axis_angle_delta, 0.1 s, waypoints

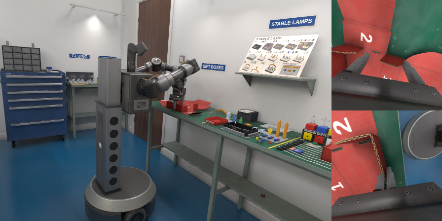R 476 -16 24, 1 0 -100, -100 0 -1, 3. L 619 113 60, -5 0 -100, 100 0 -5, 92. Base. Camera -667 -1408 418, 58 78 -23, 81 -58 7

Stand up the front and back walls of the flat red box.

right position: 0.0 0.0 -0.8; rotation: 0.45 -0.41 -0.79 0.8; gripper: 0.0
left position: -1.7 0.4 1.7; rotation: 0.60 -0.08 -0.79 0.2; gripper: 9.0
base: 0.0 0.0 0.0
